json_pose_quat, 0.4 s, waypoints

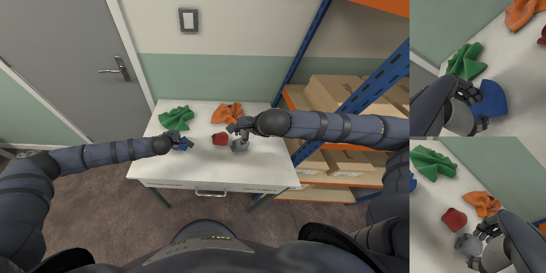R 453 -181 963, 0 0 -100, 100 5 0, 35, tips 15 22 124, 21 72 125, 4 71 125, -13 72 122, -27 74 109. L 538 99 825, 12 -1 -99, -99 9 -12, 29, tips 15 -25 124, 21 -68 125, 4 -69 125, -12 -69 121, -28 -70 109. Base. Head -5 52. Camera 124 -7 1408, 61 -5 -79, -9 -100 0
{"right": {"position": [0.453, -0.181, 0.963], "rotation": [0.000, 0.689, 0.725, 0.002], "gripper": 0.035, "thumb": [0.015, 0.022, 0.124], "index": [0.021, 0.072, 0.125], "middle": [0.004, 0.071, 0.125], "ring": [-0.013, 0.072, 0.122], "little": [-0.027, 0.074, 0.109]}, "left": {"position": [0.538, 0.099, 0.825], "rotation": [0.041, -0.673, 0.737, -0.044], "gripper": 0.029, "thumb": [0.015, -0.025, 0.124], "index": [0.021, -0.068, 0.125], "middle": [0.004, -0.069, 0.125], "ring": [-0.012, -0.069, 0.121], "little": [-0.028, -0.070, 0.109]}, "base": [0.000, 0.000, 0.000], "head": [-0.088, 0.907]}

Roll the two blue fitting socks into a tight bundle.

{"right": {"index": [0.021, 0.072, 0.126], "ring": [-0.013, 0.071, 0.121], "little": [-0.028, 0.073, 0.109]}, "left": {"position": [0.534, 0.100, 0.820], "rotation": [0.028, -0.674, 0.738, -0.030], "gripper": 0.005, "thumb": [0.015, -0.031, 0.124], "index": [0.021, -0.060, 0.126], "middle": [0.004, -0.061, 0.125], "ring": [-0.012, -0.063, 0.121], "little": [-0.027, -0.061, 0.109]}, "head": [-0.086, 0.907]}
